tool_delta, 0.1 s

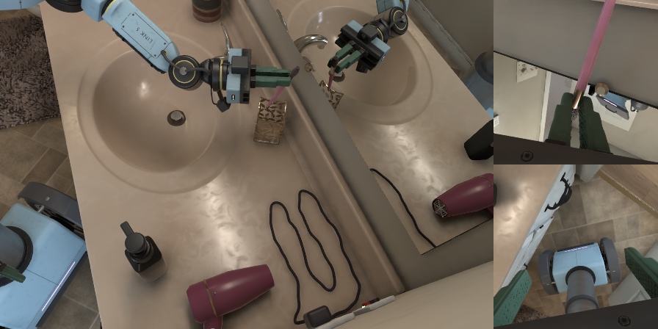R -339 603 59, 0 100 0, -40 0 -92, 110. L 123 594 531, 100 -5 -4, 3 -4 100, 10. Camera 813, 6 88 47, 100 -7 0

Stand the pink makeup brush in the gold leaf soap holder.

R500500500 L537499501500500500490
